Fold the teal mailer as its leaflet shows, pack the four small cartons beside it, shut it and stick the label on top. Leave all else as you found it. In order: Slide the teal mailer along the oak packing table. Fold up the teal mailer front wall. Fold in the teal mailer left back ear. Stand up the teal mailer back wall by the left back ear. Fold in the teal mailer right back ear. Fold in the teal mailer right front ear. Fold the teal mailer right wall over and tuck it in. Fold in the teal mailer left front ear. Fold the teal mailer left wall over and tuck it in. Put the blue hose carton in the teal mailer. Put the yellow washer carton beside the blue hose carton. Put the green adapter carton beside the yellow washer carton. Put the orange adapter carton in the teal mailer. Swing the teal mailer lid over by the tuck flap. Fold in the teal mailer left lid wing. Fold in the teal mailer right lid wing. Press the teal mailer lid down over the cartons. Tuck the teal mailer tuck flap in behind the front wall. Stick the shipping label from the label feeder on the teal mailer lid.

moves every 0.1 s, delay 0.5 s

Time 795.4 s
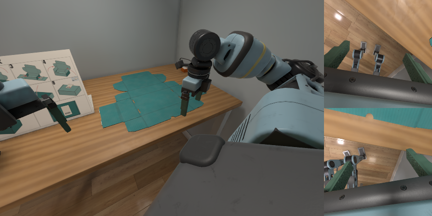C539 R527570342500600501563500578110e601540335 L432553288500600501563499578110e407511216 E448539

hold
R500498500 L500498500
R500492500e500496500 L500492500e499502502
R500485500e499490501 L501484500e499500503
R499479500500500501500e498486501 L501478500e500495503
R500479499e498485501 L500478500e501491502
R500482499e499485501 L500482500500500501500e501490501
R500484500e499484500 L500484500e501489500
R500483500e500483500 L500483500e502487500
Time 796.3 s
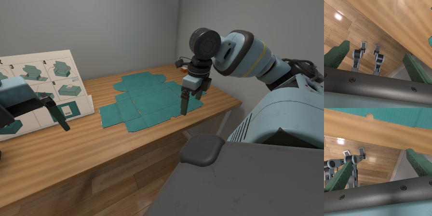C539 R527569342500600501563500578110e601540336 L431552288500600501563499578110e407513216 E448540

R500482500e500482500 L500482500e502486500
R499481500e499482500 L500481500e502486500
R499484500e500483500 L500483500e502487500
R500484500e500483500 L500483500e502487500
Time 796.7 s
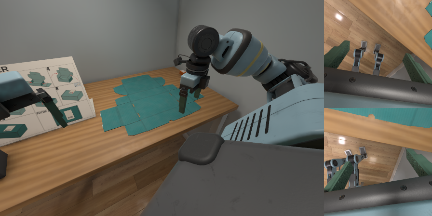C539 R525568343499600501563500578110e598541337 L430550290499600501563500578110e406517219 E448539

R500483500e501482499 L500484500e502487500
R500482500e501480499 L500482500e502485500
R500481500e501478499 L500481500e503484500
R499481500e501477499 L500481500e503484500
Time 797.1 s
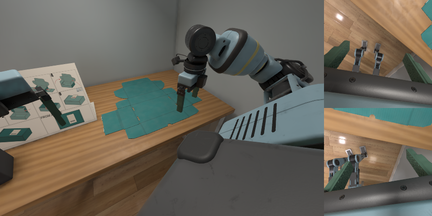C539 R524568345499600501563500578110e597541339 L428550291499600501563500578110e406518220 E448539

R499485500e502477498 L500486501e502486499
R500492500e502482498 L499493501500500499500e501492499
R500499500499499499500 L499500501e500499500
hold
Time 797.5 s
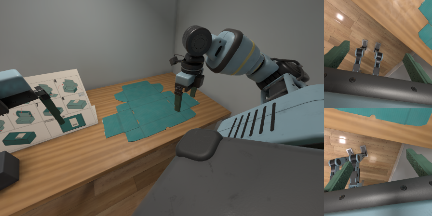C539 R522568346499600501563500578110e595542340 L427551292499600501563500578110e405521222 E448539

R500500500500500500500
hold
hold
E505500
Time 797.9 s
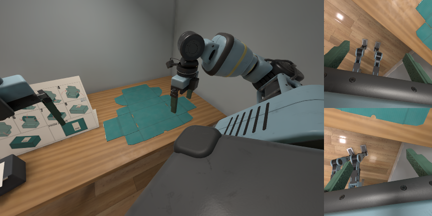C539 R519572348499600501562500578110e593542341 L424555295500600501563499578110e403524224 E448539

E526501
R500499500 E558503
E591505
E615507
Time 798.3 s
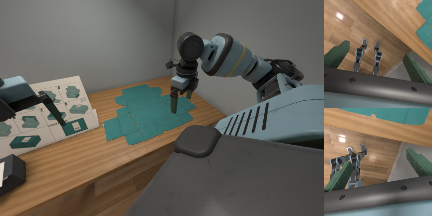C539 R519572348500600500562500578110e593541341 L424555295500600501563499578110e403525224 E448539

E623507
E613507
E586505
E551503
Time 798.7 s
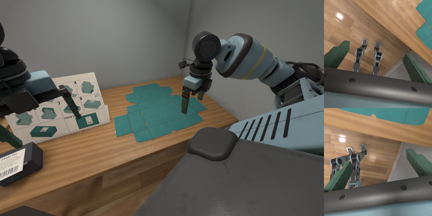C539 R535572344500600500572500569110e607541327 L433555304500600501573499568110e403524237 E456540

hold
hold
hold
hold
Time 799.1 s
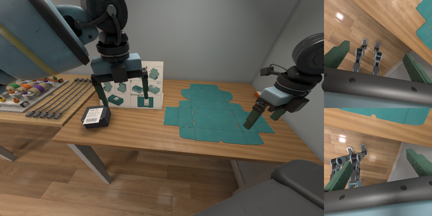C541 R589571308500600500598500521110e642540257 L481554327500600501598499520110e420524285 E487542

hold
hold
B501500498
B504500491
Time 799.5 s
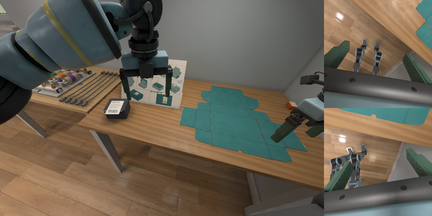C541 R595571301500600500599500513110e643540245 L489554328501600501599499512110e425524291 E492542

L500500500 B509501478
B516502464
B522502451
B526501441
B529501433
B531502428
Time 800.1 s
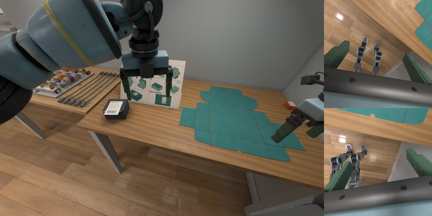C541 R595571301500600500599500513110e643540245 L489554328501600501599499512110e425524292 E492542

B532502426
B532501427
B531501431
B528501437
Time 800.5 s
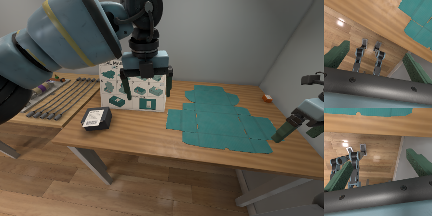C541 R595571301500600500599500513110e643540245 L489554328501600501599499512110e425524291 E492542

B524502445
B519502456
B513501469
B507500482
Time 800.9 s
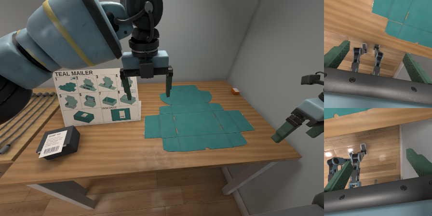C541 R595571301500600500599500513110e643540244 L489554328501600501599499512110e425524291 E492542

hold
hold
hold
hold
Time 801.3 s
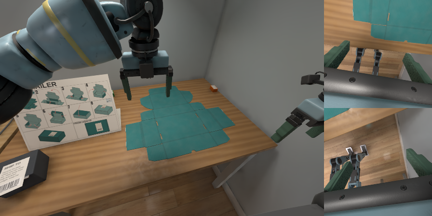C541 R595571301500600500599500513110e643540245 L489554328500600501599499512110e424524290 E492542

hold
hold
hold
hold
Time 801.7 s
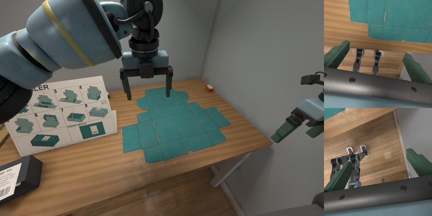C541 R595571301500600500599500513110e643540245 L489554328500600501599499512110e425524292 E492542

Le499495498
Le498487496
Le496480493
Le498476492
Le500474491
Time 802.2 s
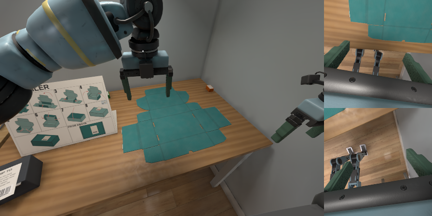C541 R595571301500600500599500513110e643540245 L489554328501600501599499512110e425524291 E492542

Le501477491
Le502477490
Le504477490
L508499500499500494500e501486493
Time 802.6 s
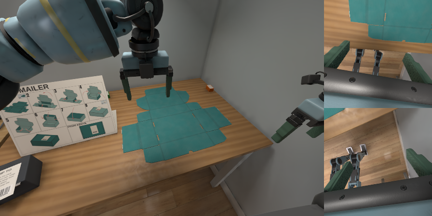C541 R595571300500600500599500513110e643540245 L489554328500600501599499512110e424519290 E492542

L522497501499499484500e494502500
L539490504498497471500e487517506
L554477508496494458500e484524508
L557461513495490451500
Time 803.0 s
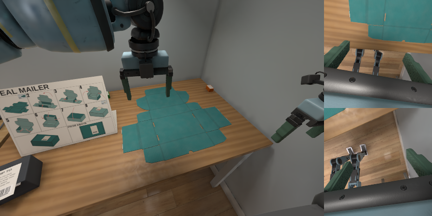C541 R595571301500600500599500513110e643540245 L489554328500600501599499512110e425506285 E492542

L551446519494486450500
L537435528494482450500
L522427537493479451500
L504423546492477453500e488524502
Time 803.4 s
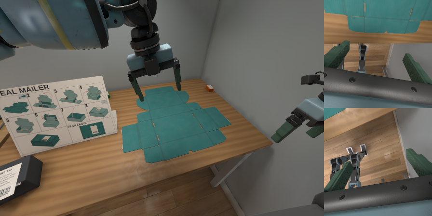C541 R595571301500600500599500513110e643540245 L501551329531595498594469515110e423508285 E492542

L488424553491475454500e492518502
L469429560490472456500e490517500
L452436565489470457500e491509499
L435450567487468459500
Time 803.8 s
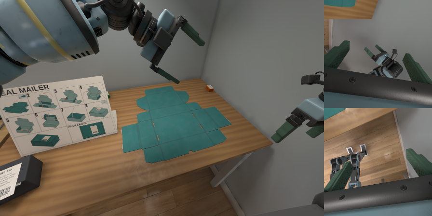C541 R595571301500600500599500513110e643540245 L521522341590542508536416540110e415523289 E492542

L422457565487466461500
L410477562485465463500
L401490555485464464500e492471489
L395505546483463466500e494480491
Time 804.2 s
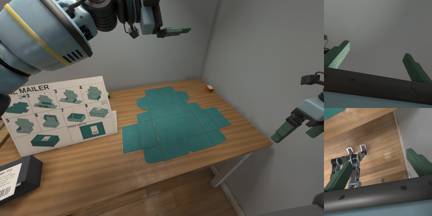C541 R595571300500600500599500513110e643540245 L510492365589486544462424552110e412529289 E492542

L393522536481462468500e497489495
L393536523479461470500e498494497
L397547509478461471500e499498498
L405558494476461473500
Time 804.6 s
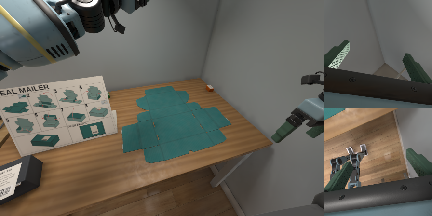C541 R595571301500600500599500513110e643540245 L474480392540462584409471530110e407520286 E492542

L414564479475461474500
L427568465473462475500
L440568452471462475500
L457559449473467478500
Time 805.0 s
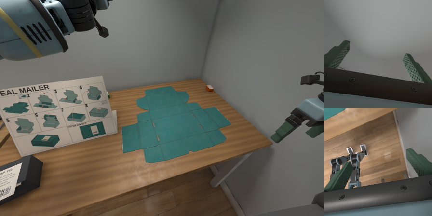C541 R595571301500600500599500513110e643540245 L429494403475487596404517477110e406517284 E492542

L475543455478475484500e505502502
L488526469486484490500e504497501
L496510485493492496500
L500502496
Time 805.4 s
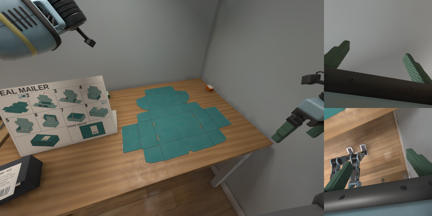C541 R595571300500600500599500513110e643540245 L399519393436531570435527429110e405520285 E492542

hold
hold
hold
R501500500
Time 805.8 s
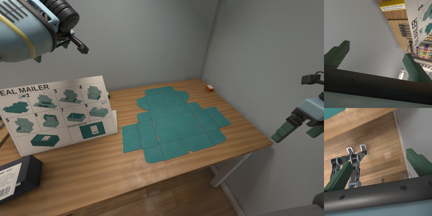C541 R595571301500600500599500513110e643540245 L389535376428561534467514407110e407521286 E492542

R502501500500501501500
R504501501500502501500
R505502501500503501500
R506503501499504502500
R507503501499505503500
R509504501499505503500
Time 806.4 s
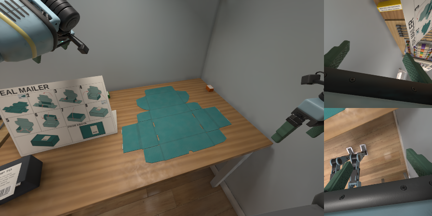C541 R595571301500600500599500513110e643541244 L389535376428561534468514406110e407520286 E492542

R510505501499506503500
R510507501499507504500e501511492 Le499500500
R511508502499507505500e500513491
R511509502499507506500e500514491
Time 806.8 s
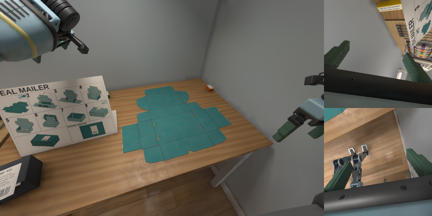C541 R597572301498600500600502509110e644541243 L389535376428561534467514406110e407520286 E492542

R510510502499507506500e500513492
R509513502498508507500e499517494
R509515503498508508500e499520493
R507517504498508508500e498522494
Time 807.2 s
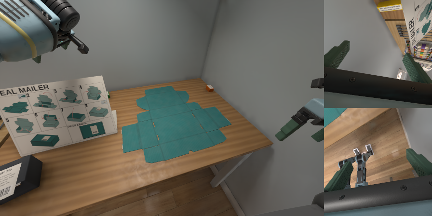C541 R601574301492600499600508500110e644544240 L389535376428561534467514406110e407520286 E492542

R505519505498507509500e497521496
R502520506497506510500e496523499
R498522506497506510500e494526501
R494523508497505510500e492528505
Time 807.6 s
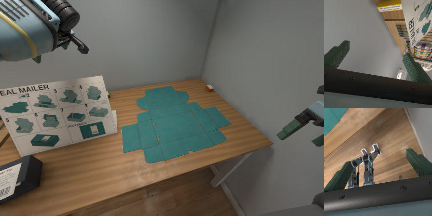C541 R606579302481598498597519487110e644553235 L389535376428561534467514406110e407520286 E492542

R491525510497504510500e491527507
R487526511496503511500e490527509
R482525513496503511500e488527512
R476524515497501511500e485527517
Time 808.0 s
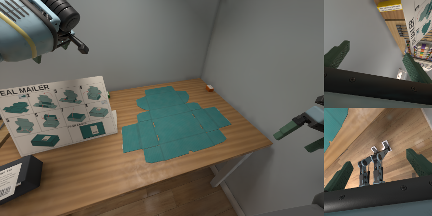C541 R608588304467594497592531476110e642563235 L389535376428561534467514406110e407520286 E492542

R471523517497499510500e484525520
R468521518496498509500e482522523
R464520519496497509500
R460517519497496508500
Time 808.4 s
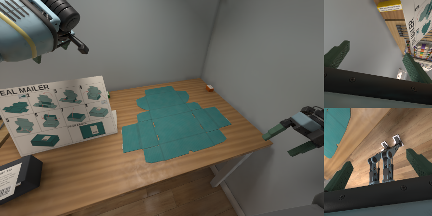C541 R604598309452587494584544468110e638575239 L389535376428561534467514406110e407520286 E492542

R457515519497495506500e479515529
R455511520498494505500e478509532
R453508519498493504500e476506533
R452506519499492502500e475503534
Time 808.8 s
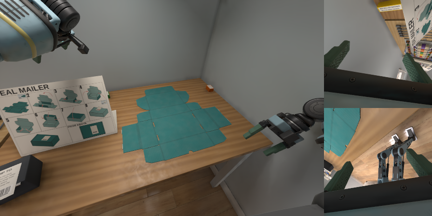C541 R592608316439579489577554466110e630585250 L389535376428561534468514406110e407520286 E492542

R453506518500492500500e474500534
R455505518501491498500e474496534
R458504518502491496500e474492533
R461505518504491494500e474490532
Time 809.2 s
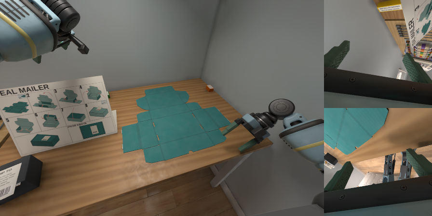C541 R575614324434573481574560469110e623590260 L389535376428561534467514406110e407520286 E492542

R464504518505492493500e474487529
R467505518506492492500e475486527
R471505518508492491500e476484525
R476504519509493490500e477482523
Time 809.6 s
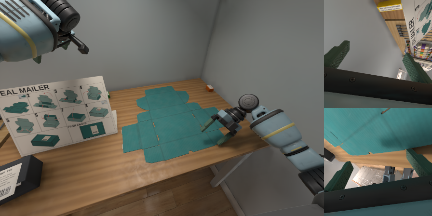C541 R553617334437572471578559480110e609589279 L389535376428561534467514406110e407520286 E492542

R480502520509493490500e477481521
R484500519509493490500e479480519
R487498519510494489500e481480517
R491496520510494489500e482480515
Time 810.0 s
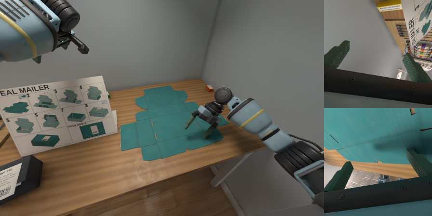C541 R538619342450581469586550494110e598582292 L389535376428561534467514406110e407520286 E492542

R493495519509495490500e483480513
R495493519509496490500e484481511
R497493518509496491500e486482509
R498493516508496492500e487484508
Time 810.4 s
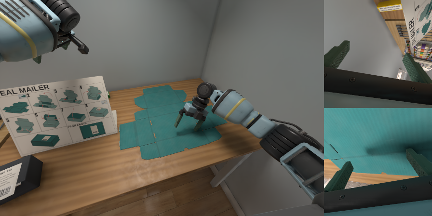C541 R530620350467591476593536509110e588573300 L389535376428561534468514406110e407520286 E492542

R500492515507497492500e489485506
R500492513506497493500e490487505
R500492512505498494500e492489503
R500494510505498495500e493491503
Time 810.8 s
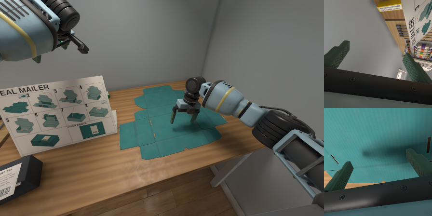C541 R527617358484598486596519520110e581565305 L389535376428561534468514406110e407520286 E492542

R501496507504499497500e496493503
R501496505502499498500
hold
hold
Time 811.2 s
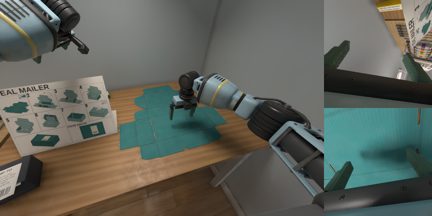C541 R527615364494600494596507525110e578561307 L389535376428561534467514406110e407520286 E492542

R500506500501500500495 L514512490504498495460
R500513500 L530523478507497490460
R499518500 L538530472508496487460
R499517500 L541532470508495486460
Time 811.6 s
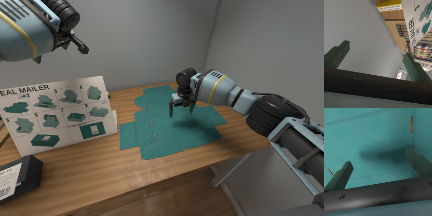C541 R527612367500600500596500528110e575557308 L389535376428561534467514406110e407520286 E492542

R500511500 L543533469507494485460
L544532469507494485460e488514496
R500500500 L544532469507494485460e490501494
L544533468507493485470e492496494
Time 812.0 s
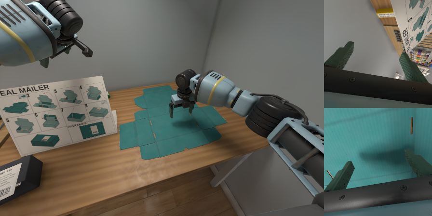C541 R527615367500600500596500528105e575559308 L395540372432564536471521407087e401522284 E492542

L543533468506493485500e496498497
L544533469505493485500
L544531469505493484500
L544533469505493484500
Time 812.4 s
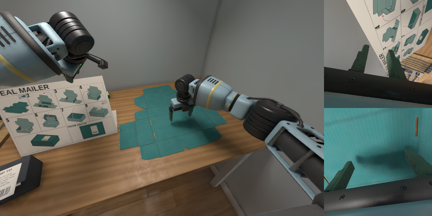C541 R527620367500600500596500528105e575561307 L416555357445573540486538409023e393529280 E492542

L543532469505493485500
L544532469505493485500
L544531469504493485500
L544531469504493485500e513523508
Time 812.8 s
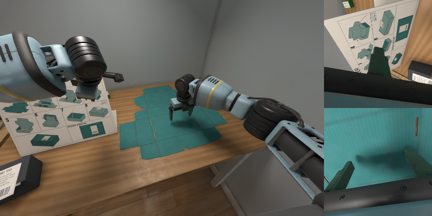C541 R527619367500600501596500528105e575561307 L434569344458580542504548413000e392532281 E492542

L543531470504493485500e514524507
L543531470503493484500e517527507
L543531469502492484500
L543531469502492485500
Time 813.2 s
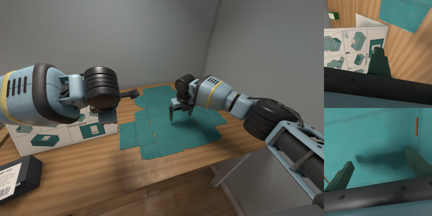C541 R527620367500600501596500528105e575561307 L453583330472585545524552418000e395543283 E492542

L543529469503493485500
L543530469502493484500
L543530469501493484500
L543530469501493485500
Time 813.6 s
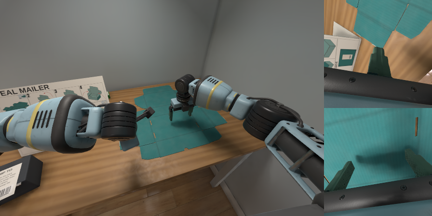C541 R527620367500600500596500528105e575561307 L471596317487587547544548424000e403554287 E492542

L544530470501493485500e530535493
L543530470501493484500e529535489
L543531471500493484500e528536485
L542532472499493484500e527535483
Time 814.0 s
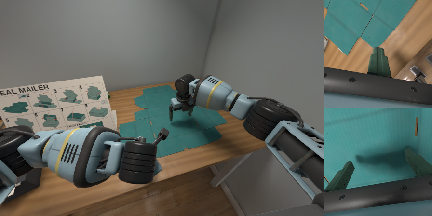C541 R527620367500600501596500528105e575561307 L490609303502587549562538432000e414570287 E492542

R500500500 L539530478500494486500e522533480
L533529486500495488500e516531477
L523526498499496489500e506523482
L514523508499497491500e498513489
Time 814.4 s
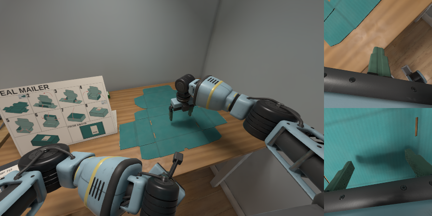C541 R527620367500600501596500528105e575561307 L508623290516584551576522440000e427586282 E492542

L505514509
L501505504
hold
hold
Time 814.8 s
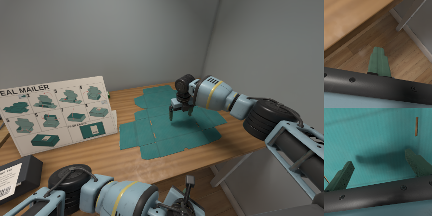C541 R527620368500600501596500528105e575561308 L524636282528580553584505447000e435599274 E492542

R495511504
R490521508
R489524509500501499500
R491519508
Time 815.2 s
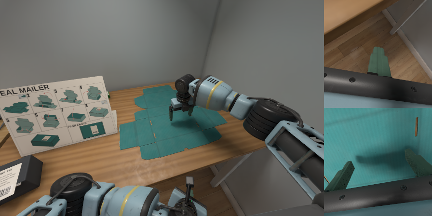C541 R527620367500600501596500528105e575561307 L527641284532579553586500448000e434600272 E492542

R495511504
hold
hold
hold
